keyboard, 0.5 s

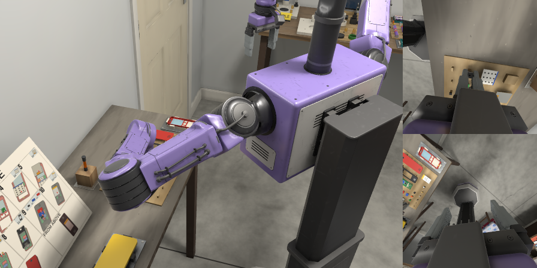R 214 605 1278, 0 100 0, 82 0 57, 94. L -154 925 932, 0 100 0, -95 0 32, 12. Base. Camera 962, 2 61 80, 100 -3 0

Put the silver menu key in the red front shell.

L> d22 r62 w79 x3
